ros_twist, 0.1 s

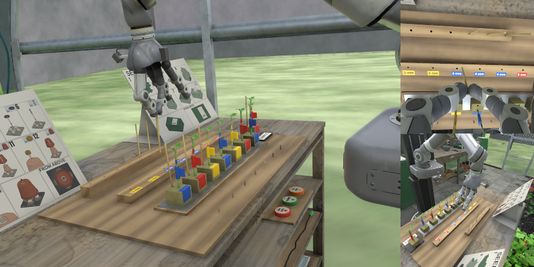R 709 -11 193, 0 -8 -100, 17 -98 8, 0, tips 0 -12 176, 30 108 170, 0 11 178, -30 115 166. Camera -17 679 381, 62 -74 -26, -78 -62 -8

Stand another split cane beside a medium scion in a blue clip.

twist: {linear: {x: -0.207, y: -0.117, z: 0.003}, angular: {x: 0.00, y: 0.00, z: 0.00}}
gripper: {position: 0.000}
thumb: {thumb_x: 0.000, thumb_y: 0.000, thumb_z: 0.000}
index: {index_x: 0.000, index_y: 0.000, index_z: 0.000}
middle: {middle_x: 0.000, middle_y: 0.000, middle_z: 0.000}
ring: {ring_x: 0.000, ring_y: 0.000, ring_z: 0.000}
